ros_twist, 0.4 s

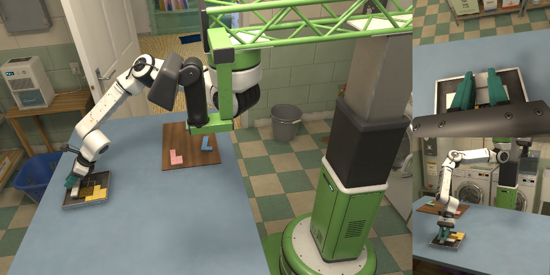R 986 -154 896, 69 7 -72, 10 -99 0, 25. Base. Camera 452 750 1693, -2 -81 -59, -99 8 -7

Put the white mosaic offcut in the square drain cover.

twist: {linear: {x: 0.001, y: -0.002, z: -0.019}, angular: {x: -0.01, y: -0.01, z: 0.00}}
gripper: {position: 0.000}
cmd_vel: {linear: {x: 0.000, y: 0.000}, angular: {z: 0.000}}
